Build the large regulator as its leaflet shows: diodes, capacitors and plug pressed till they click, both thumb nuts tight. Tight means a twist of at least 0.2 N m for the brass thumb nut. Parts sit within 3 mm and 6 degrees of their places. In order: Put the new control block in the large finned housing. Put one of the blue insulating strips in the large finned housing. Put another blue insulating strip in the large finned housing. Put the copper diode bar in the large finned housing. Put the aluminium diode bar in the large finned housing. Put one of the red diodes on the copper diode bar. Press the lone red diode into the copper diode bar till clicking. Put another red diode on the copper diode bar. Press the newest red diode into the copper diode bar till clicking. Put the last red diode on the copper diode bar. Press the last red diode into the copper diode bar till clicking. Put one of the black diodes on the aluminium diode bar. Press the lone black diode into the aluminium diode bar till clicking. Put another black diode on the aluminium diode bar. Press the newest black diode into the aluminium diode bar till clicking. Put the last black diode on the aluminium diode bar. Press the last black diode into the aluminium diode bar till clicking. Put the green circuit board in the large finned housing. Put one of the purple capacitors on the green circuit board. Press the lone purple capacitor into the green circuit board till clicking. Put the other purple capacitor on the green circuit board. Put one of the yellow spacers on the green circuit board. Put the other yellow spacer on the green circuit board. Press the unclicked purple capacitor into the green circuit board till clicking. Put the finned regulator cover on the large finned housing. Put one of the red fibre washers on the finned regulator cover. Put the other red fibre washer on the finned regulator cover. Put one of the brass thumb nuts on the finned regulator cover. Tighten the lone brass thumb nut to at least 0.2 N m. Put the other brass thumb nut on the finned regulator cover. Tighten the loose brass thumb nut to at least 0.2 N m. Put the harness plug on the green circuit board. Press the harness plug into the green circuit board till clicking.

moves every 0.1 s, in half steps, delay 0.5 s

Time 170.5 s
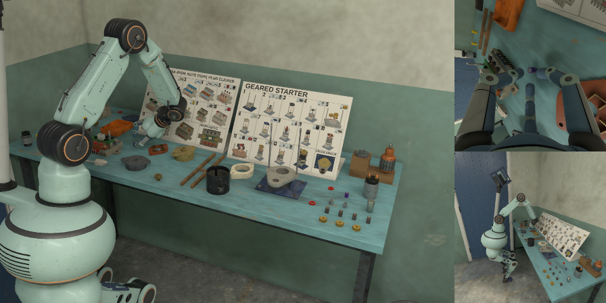C526 R415686657435567536558575468025t500479647i518510647m482510647e423572599

R478512514
R481510515
R489506509
hold
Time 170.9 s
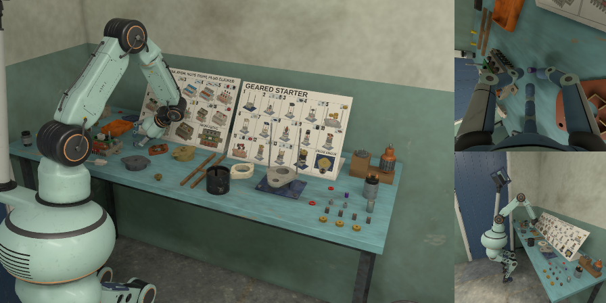C526 R415686657435567536559574468025t500479647i518510647m482510647e423572599

hold
Rt500505500i496497500m505497500
hold
Rt500505500i496497500m505497500
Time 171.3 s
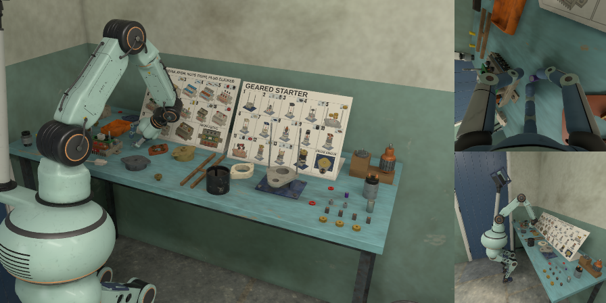C526 R411688660435567536559574468025t500479647i518510647m482510647e422574601

Rt500505500i495498500m505498500
Rt500503499i496498498m505498498
Rt500506497i492496496m508495495
Rt500507496i490494494m511494493
hold
